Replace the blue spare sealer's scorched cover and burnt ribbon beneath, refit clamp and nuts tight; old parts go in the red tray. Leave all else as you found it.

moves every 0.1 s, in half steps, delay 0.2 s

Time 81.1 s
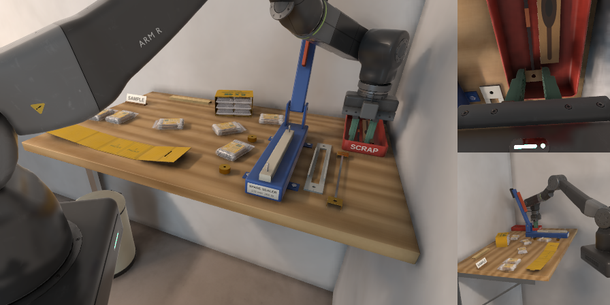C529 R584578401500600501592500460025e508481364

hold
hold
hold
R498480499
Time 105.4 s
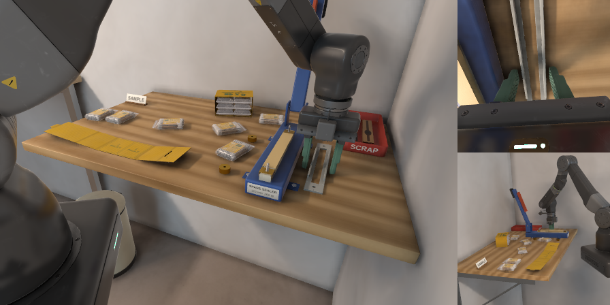C529 R551579372500600500592500461047e492452351

hold
R499498498500500500460
R499498498500500500460
R498498499500500500460
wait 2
R499498498500500500465
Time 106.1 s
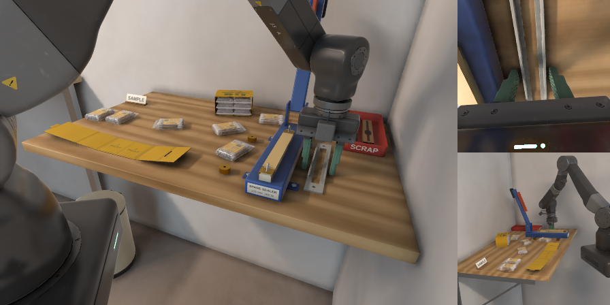C529 R551579372500600500592500461044e492452351

hold
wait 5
R501468498
R499436498
R495408496
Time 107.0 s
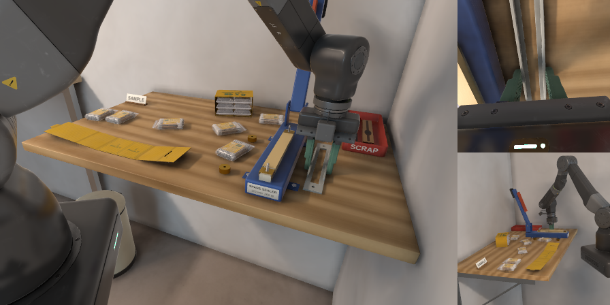C529 R551579372499600499592500461035e492452351

R487402494
R457424485
R423460477500498500500
R405486484
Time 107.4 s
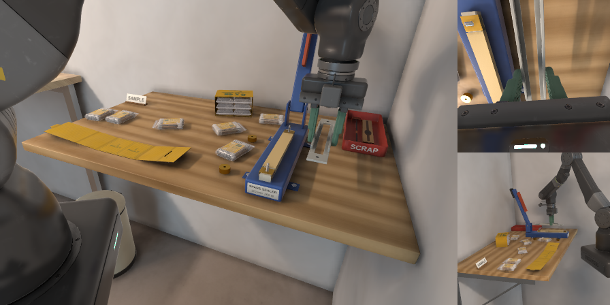C529 R549560372500600500592500461035e484444345

R403502496
R429520502
R460530501
R485522500
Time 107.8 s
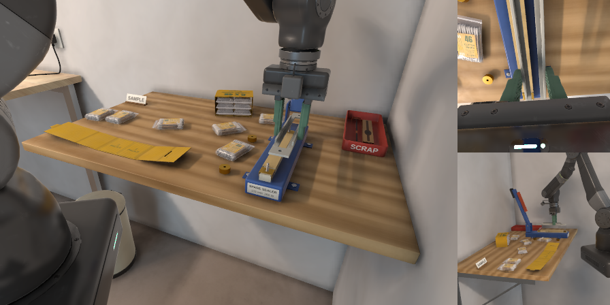C529 R529558369500600500592500461035e471435340

hold
R499498498
hold
hold
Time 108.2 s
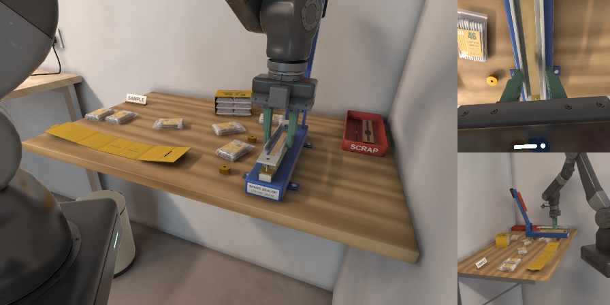C529 R526562369500600500592500461035e470435342

R499502498
R499506498
R500508500
R500508500
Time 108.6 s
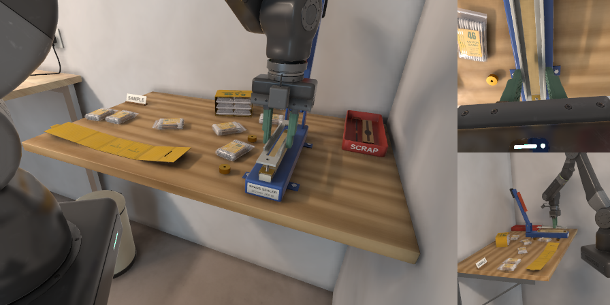C529 R526562369500600500592500461035e470435342

R498508499
R499508498
R499508498
R499508498
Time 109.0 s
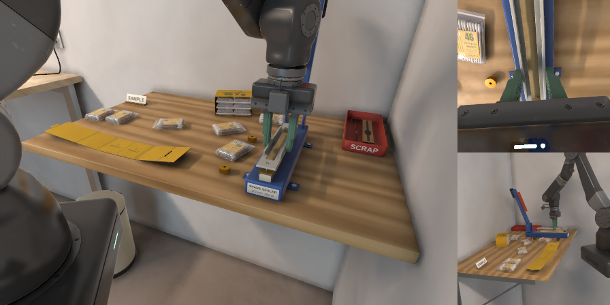C529 R526564369500600500592500461035e471436343

R499508498
R498508499
hold
hold
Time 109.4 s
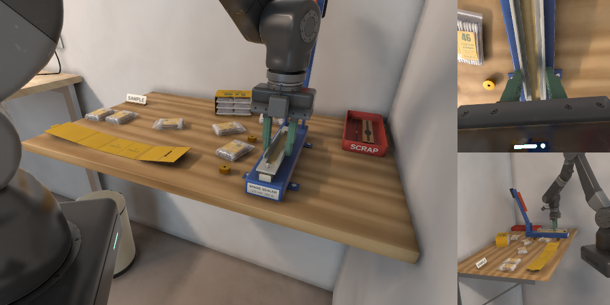C529 R526566369500600500592500461035e472437344

hold
R499500498500500500512
hold
hold
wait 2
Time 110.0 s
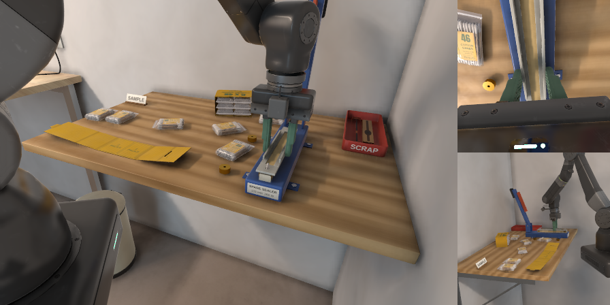C529 R526567369500600500592500461041e473437344

hold
R496484499
R494460498
R473450498
R438460498
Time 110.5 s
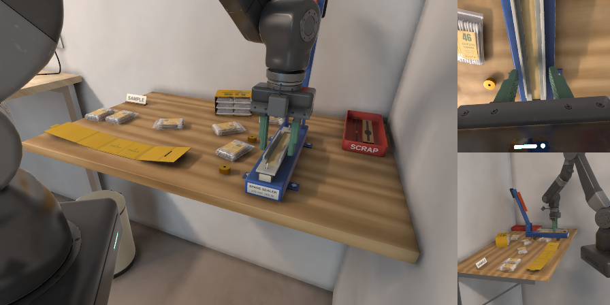C529 R526566369500600499592500461047e472437344

R413478499
R402496500
R411506498
R430506498
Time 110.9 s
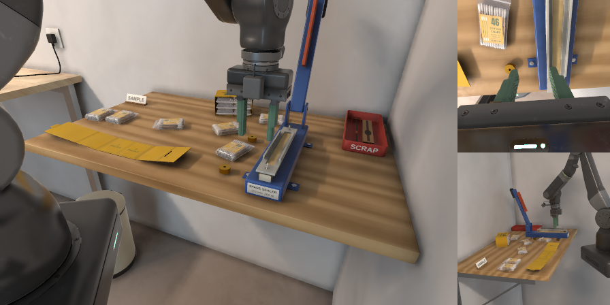C529 R512558369500600499592500461047e461431338

R456504499
R482502499
hold
R501498498
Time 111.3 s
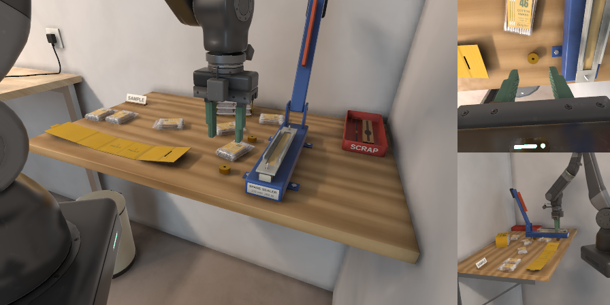C529 R499559369500600499592500461047e453428336

hold
R498518499500500500491
R498550499
R500570500
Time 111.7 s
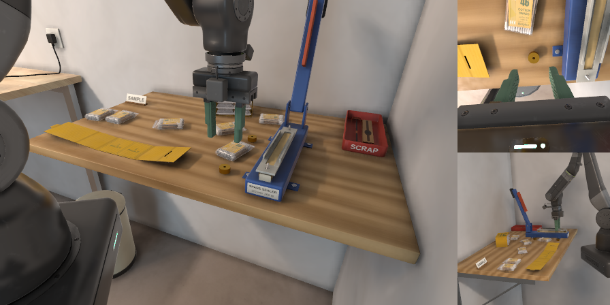C529 R499560369500600500592500461047e453428336

R501574498
R499562498
R499542498
R501524498
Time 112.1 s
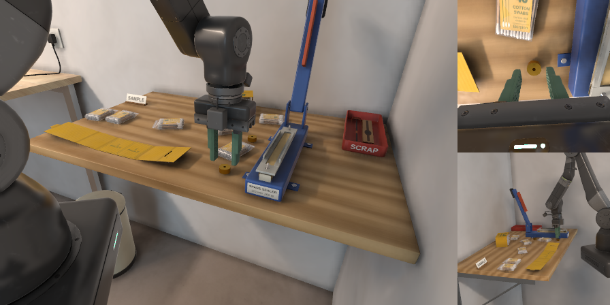C529 R499573369500600499592500461038e460433346

hold
hold
hold
R498498499502500501462
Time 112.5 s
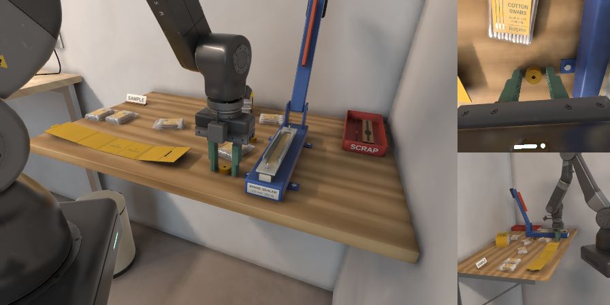C529 R499579369500600499592500461038e464437351

hold
hold
hold
hold
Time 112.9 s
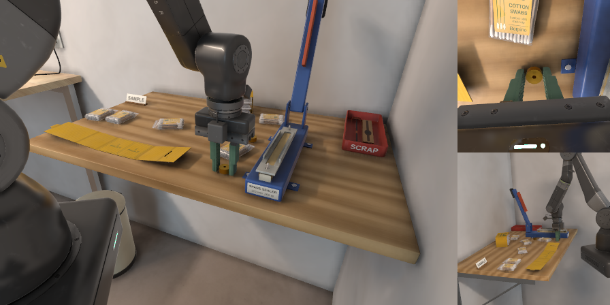C529 R499579369499600500592501461023e464437351

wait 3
R499466498
R501432498
R502412494
R507410492500496500500
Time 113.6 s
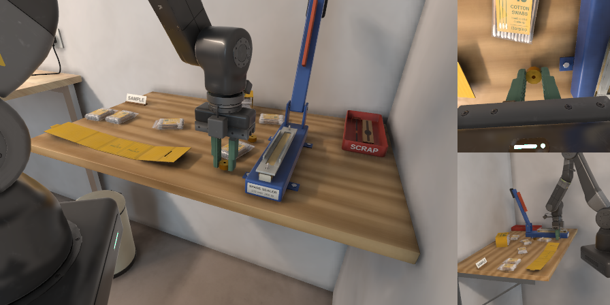C529 R499576370499600500592501461023e463435349

R512434487498470499500
R517464484498438499500
R520484481500414500500
R523492478500400500500
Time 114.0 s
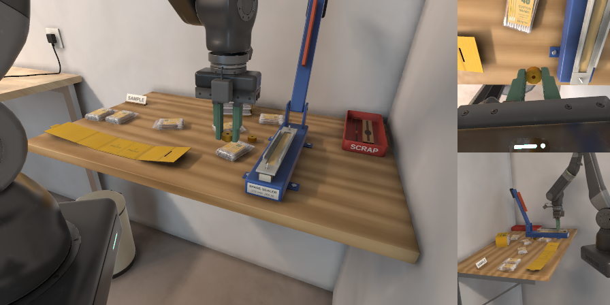C529 R501558368500600500597500476023e454428336

R528496475500394500500
R531498474500392500500
R531500474500392500500
R530500471500394500500
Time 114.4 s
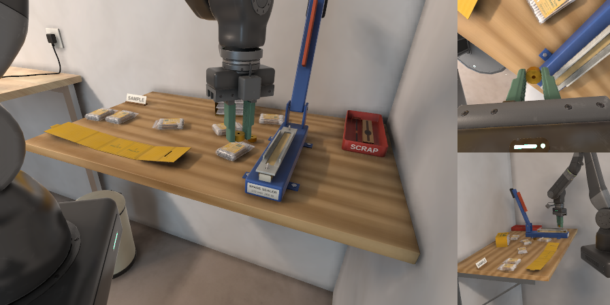C529 R506557364500600500592500540023e455427333

R531500472501394498500
R531500472501392498500
R528504475500392500500
R523510478500398500500
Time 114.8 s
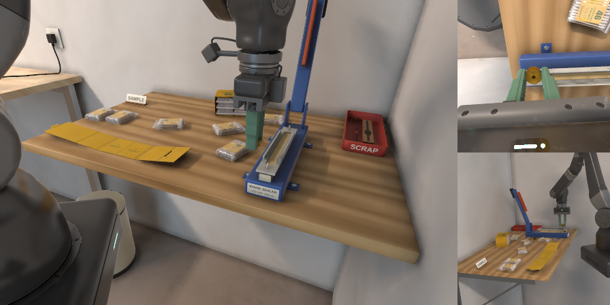C529 R514557357500600500525500597023e458428332

R518518482500426500500
R512524487501458498500
R506518493501482498500
hold
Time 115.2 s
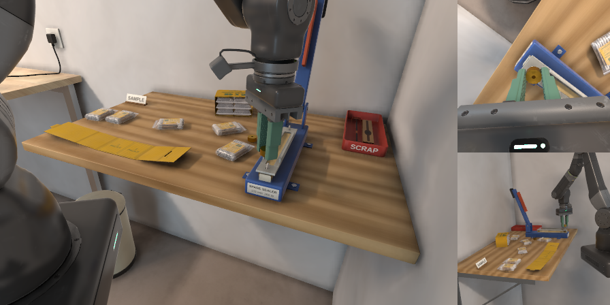C529 R519560353500600500463500593023e463430332

hold
hold
hold
R499502498
R499508498
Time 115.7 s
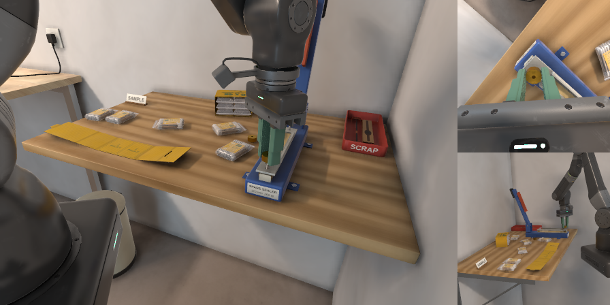C529 R519562353501600500459500591023e465430333

R498510499
R500508500
R500510500
R498510499
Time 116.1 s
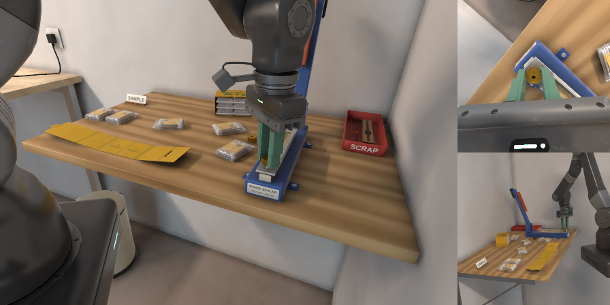C529 R519563353501600500459500591023e466431333

hold
hold
R499500498500548500500
R499500498500598500500
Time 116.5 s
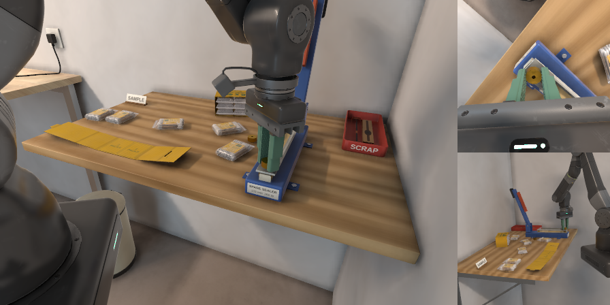C529 R519565353501600500459500591023e467432334

R499500498500618500500
R499500498500620500500
R499500498500620500500
R498500499500618500500
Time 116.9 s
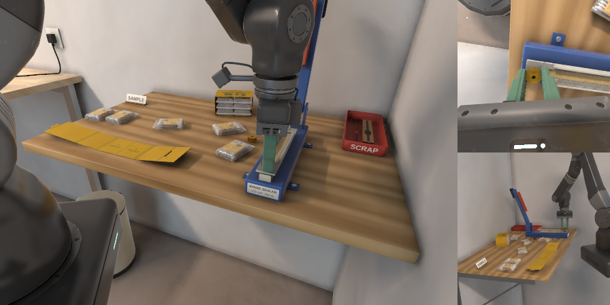C529 R519565353501600500526500596023e467432334

R498500499500618500500
R498500499500620500500
R498500499500620500500
R498500499500618500500
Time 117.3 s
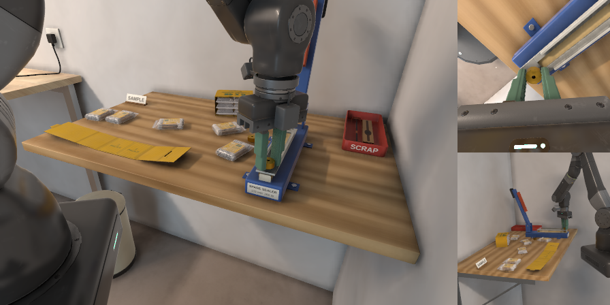C529 R519565353500600499592500540023e467432335

R498500499500618500500
R498500499500620500500
R498500499500620500500
R498500499500618500500
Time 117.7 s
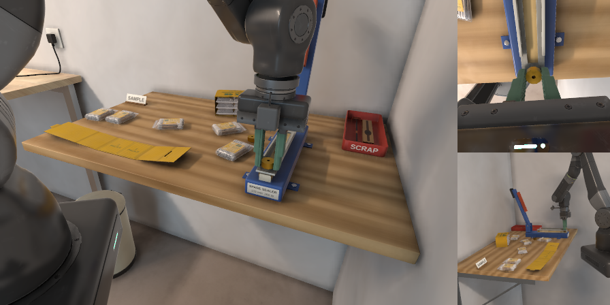C529 R519565353499600500589500454023e468432335

R499500498500618500500
R499500498500620500500
R499500498500620500500
R498500499500618500500
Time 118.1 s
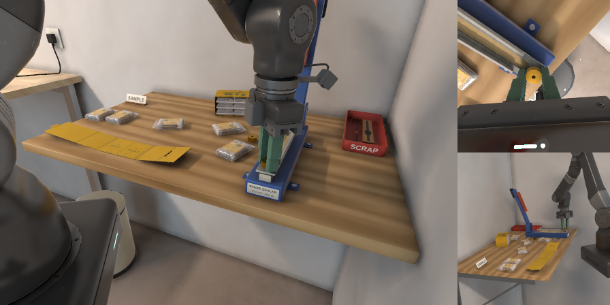C529 R519565353499600500519500402023e468432334

R499500498500618500500
R499500498500620500500
R499500498498620499500
R499500498500618500500
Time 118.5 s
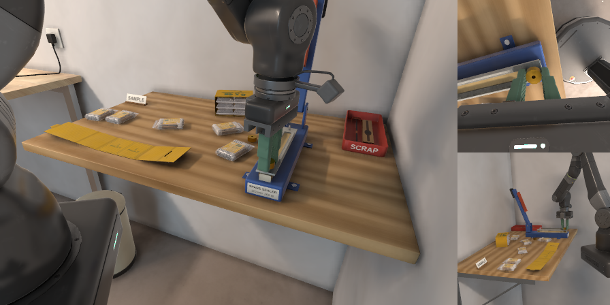C529 R519565353500600501436500423023e468432334

R499500498500618500500
R499500498500620500500
R498500499500620500500
R498500499500612500500
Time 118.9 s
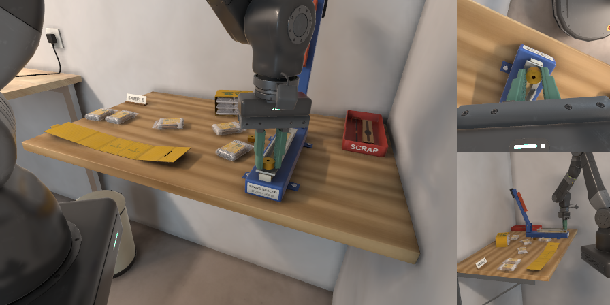C529 R519565353500600500400500502022e467432334

R498500499500570500500
hold
R499500498500504500500
hold
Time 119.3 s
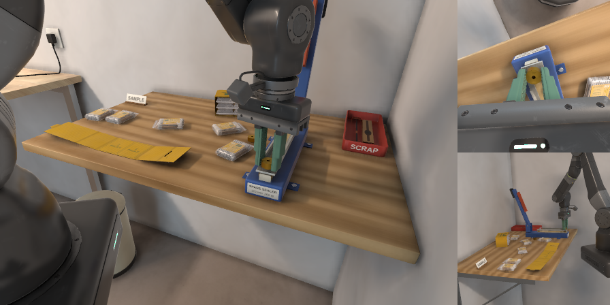C529 R519565353500600500421500562022e467432334

R499500498500500500510
hold
hold
hold
hold
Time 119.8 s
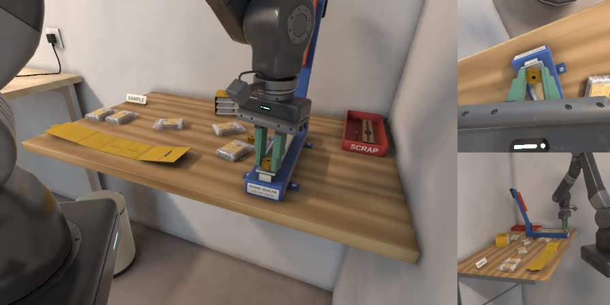C529 R519565353500600500422500562022e467432334

R500500500
R500500500500492500500
R500498500500454500500
R498498499500412500500
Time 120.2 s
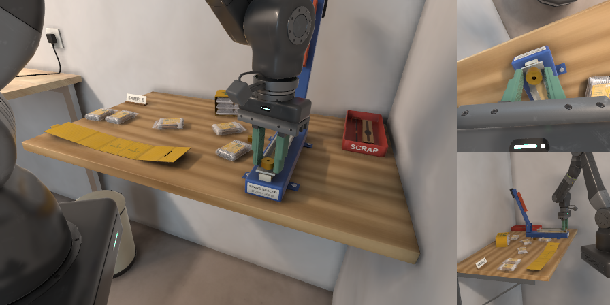C529 R519565352500600500421500562032e468432335

R498498499500394500500
R498498499500390500500
R499498498500390500500
R499500498500390500500
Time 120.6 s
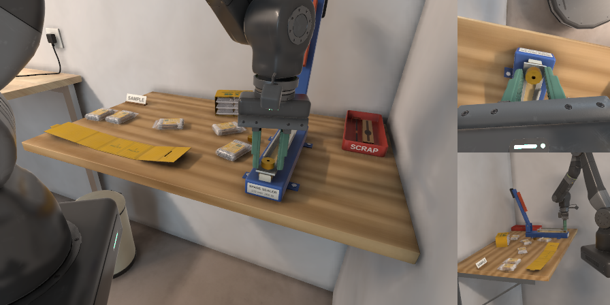C529 R519565353500600500400500502032e468432335

R498500499500390500500
R498500499500390500500
R498498499500390500500
R501498498500390500500
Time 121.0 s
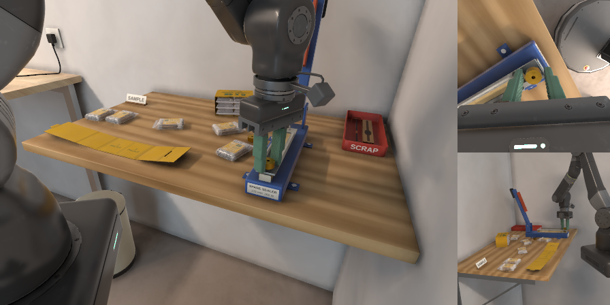C529 R519565353500600500431500428032e468432335

R501498498500388500500
R499500498500388500500
R498500499500390500500
R498500499500390500500
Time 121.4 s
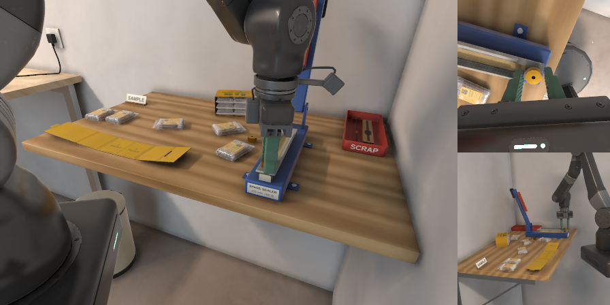C529 R519565353500600500507500400032e468432334

R498498499500390500500
R499498498500390500500
R499498498500390500500
R500500500500390500500
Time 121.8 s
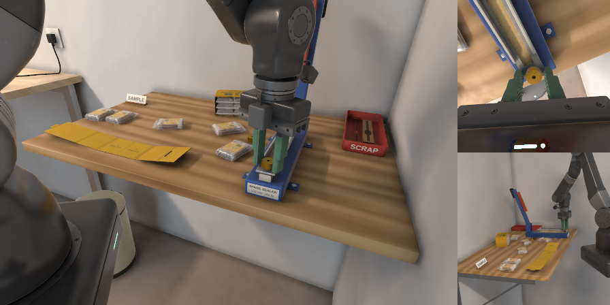C529 R519565353500600500578500438032e468432335

R500500500500390500500
R498500499500390500500
R499498498500390500500
R499498498500388500500
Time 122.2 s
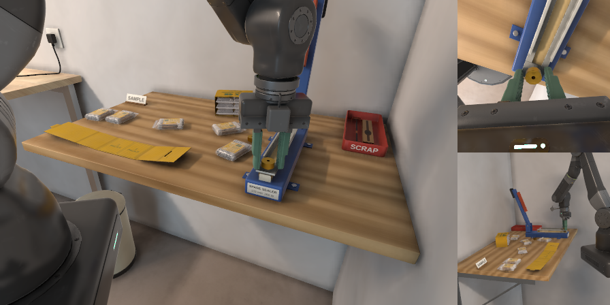C529 R519565353500600500599500515032e468432335

R499498498500388500500
R498500499500390500500
R498500499501390498500
R498498499501390498500
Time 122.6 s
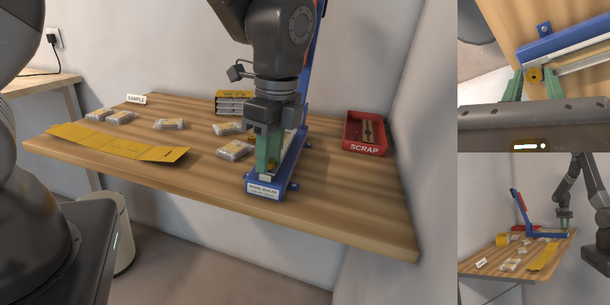C529 R519565352500600499555501583032e468432335

R499498498500390500500
R501500498500398500500
R500500500500436500500
R498498499500476500500
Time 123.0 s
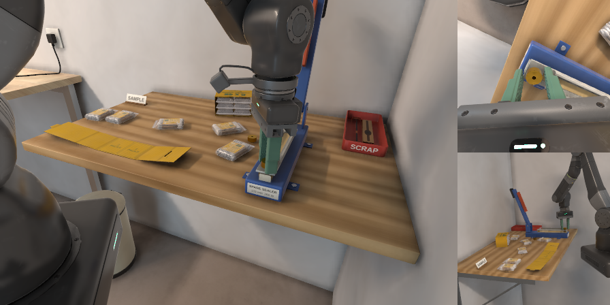C529 R519565352500600500476501597032e467432335

hold
hold
R501500498500502500468
hold
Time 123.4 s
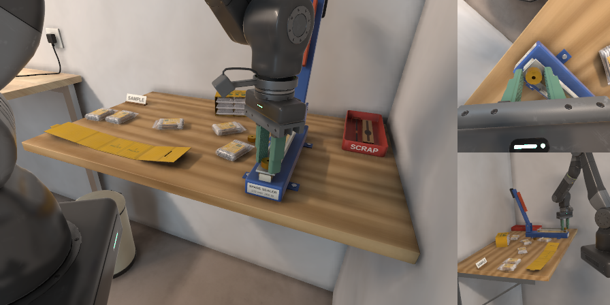C529 R519565353500600500458501591032e467432335

hold
R498498499
hold
hold
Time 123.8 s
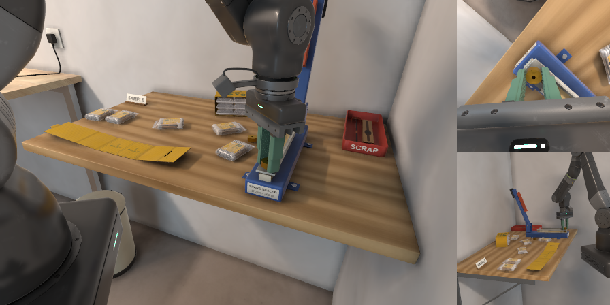C529 R519565353500600500459500591024e468432335

R499498498500508500500
R499498498500548500500
R499498498500594500500
R499498498500616500500
R499498498500618500500
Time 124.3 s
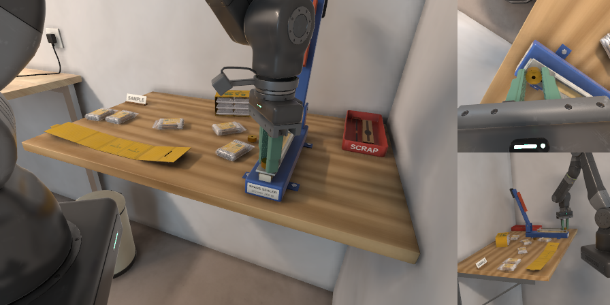C529 R519565353500600500482500598024e468432335

R498498499500618500500
R498498499500620500500
R498498499500620500500
R498498499500618500500
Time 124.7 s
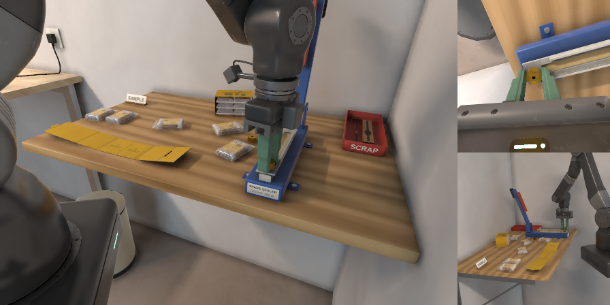C529 R519565353500600500565500576024e468432335

R498498499500618500500
R498498499500620500500
R498498499500620500500
R498498499500618500500
